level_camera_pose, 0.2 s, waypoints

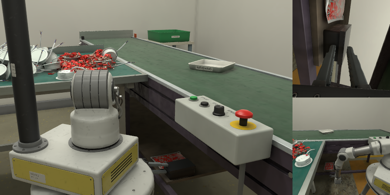R 83 723 1272, 91 21 37, 19 -98 8, 24. Camera 769, 0 29 96, 100 0 0
R521681568591521537519402508024

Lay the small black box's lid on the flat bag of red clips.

R520681568
